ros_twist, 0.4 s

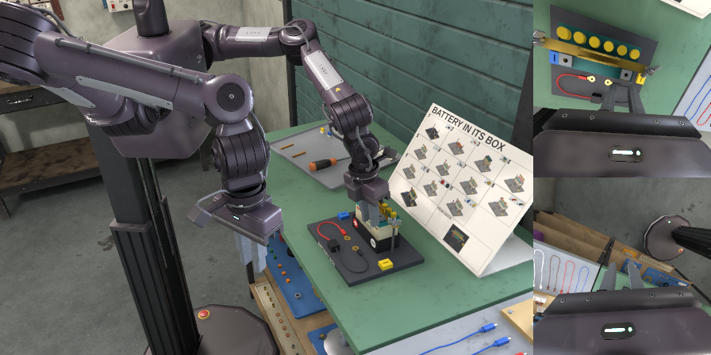R 355 -430 294, 0 1 -100, -87 50 1, 21. L 553 -74 125, 13 0 -99, 65 -76 9, 21. Base. Camera 531 -986 814, -21 83 -52, 98 19 -8

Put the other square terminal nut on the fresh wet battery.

right_twist: {linear: {x: 0.000, y: 0.000, z: 0.000}, angular: {x: 0.00, y: 0.00, z: 0.00}}
right_gripper: {position: 0.021}
left_twist: {linear: {x: -0.007, y: -0.005, z: -0.005}, angular: {x: 0.04, y: -0.40, z: 0.59}}
left_gripper: {position: 0.000}
cmd_vel: {linear: {x: 0.000, y: 0.000}, angular: {z: 0.000}}
